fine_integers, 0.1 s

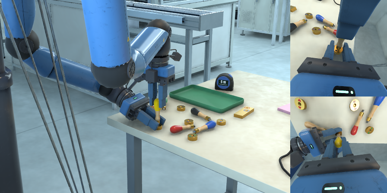R 396 -1 890, 0 0 -100, 36 -93 0, 24. L 397 -2 819, 31 -86 -41, -94 -34 0, 29. Camera -339 -978 1352, 54 77 -34, 82 -58 -1
39633,-120,89046,30872,5816,-16,2372,39671,-155,81859,18129,-12631,11754,2884

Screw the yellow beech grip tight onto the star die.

39618,-125,89064,30924,5534,-16,0,39656,-130,81864,18125,-12631,11759,131
